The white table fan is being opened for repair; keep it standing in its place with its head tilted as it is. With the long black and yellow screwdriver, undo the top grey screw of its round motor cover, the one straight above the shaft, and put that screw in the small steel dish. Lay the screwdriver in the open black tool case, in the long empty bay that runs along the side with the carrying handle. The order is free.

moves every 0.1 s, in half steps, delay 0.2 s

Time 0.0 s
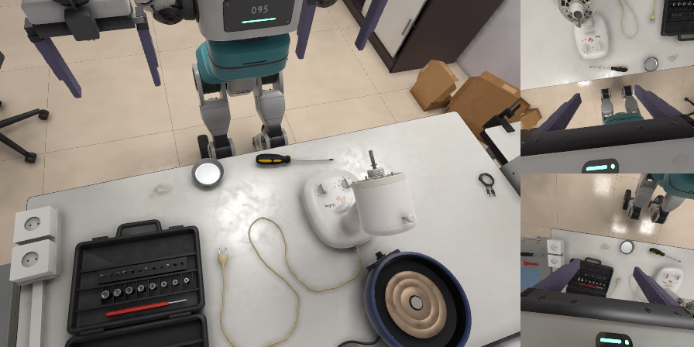C561 R441607354500600500596500527128e414574415 L545607387500600500404500473128e570564453

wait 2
R500500500498498500500
R500498500498494498500
R500496500496490499500
R498496500494488499500e490494516
R498494500490484500500
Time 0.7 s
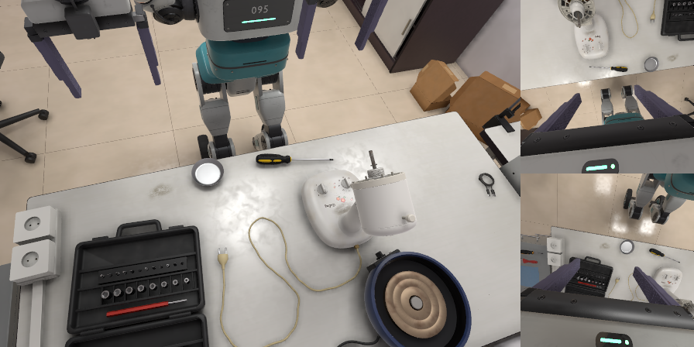C561 R442607354501600497595500533128e413574416 L545607386500600500404500473128e570564453

R500492502489482498500
R500492502488478498500e484494525
R500492502486474498500e481492532
R503490506484470499500e477494532
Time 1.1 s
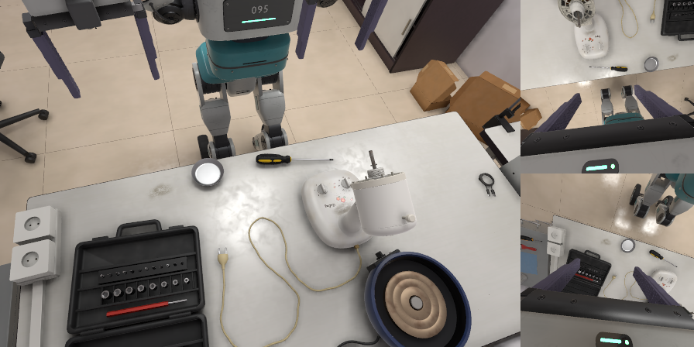C561 R441606354503599490589502545128e410572421 L545607386500600500404500473128e570564453

R505490505482466499500e473496535
R505490505480464501500e472498537
R508492509478460502500e470500541
R512492510476456502500e467504544
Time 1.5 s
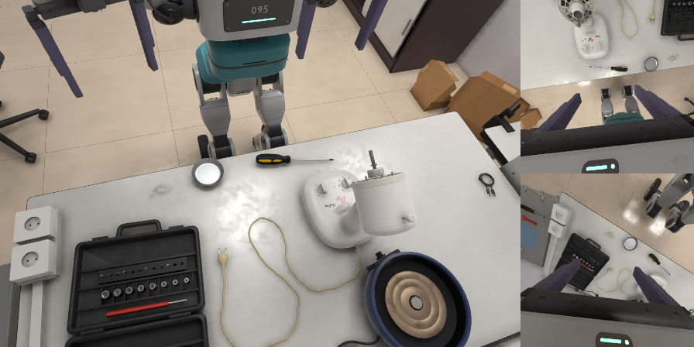C561 R442603355508597475572512568128e404571429 L545607387500600500404500473128e570564453

R514492514474454502500e465508544
R519492515472452503500e463512547
R521494517470450505500e463516547
R523496517466450505500e461522547
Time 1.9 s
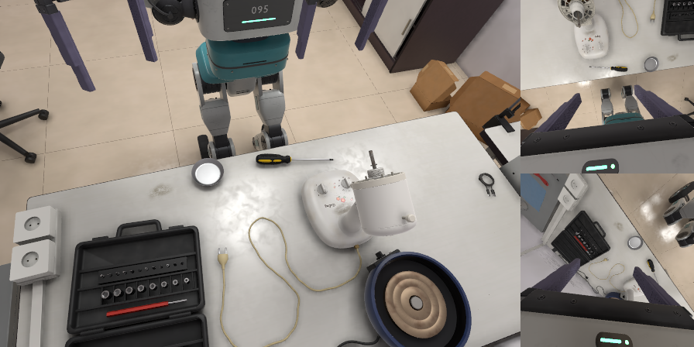C561 R446602358516591462547527584128e396573439 L545607387500600500404500473128e570564453

R522494513462450506500e457532546
R521490505456450505500e452542540
R516482489448454504500e447556533
R507468470439460500500e442574520
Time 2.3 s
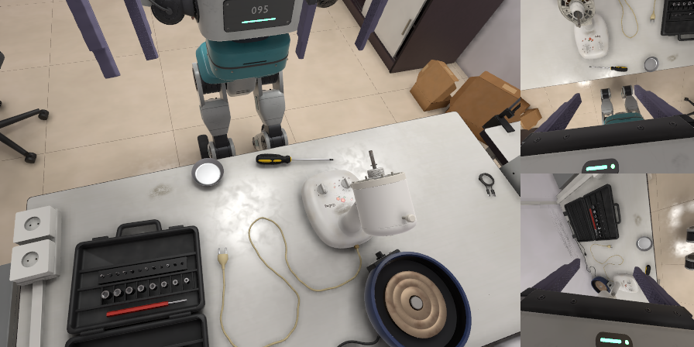C561 R451600361530578445512554583128e386580449 L545607387500600500404500473128e570564453

R500454451434470495500e442588503
R494442440432478491500e449592486
R494434440433484489500e459594472
R498428448435488486500e471596460
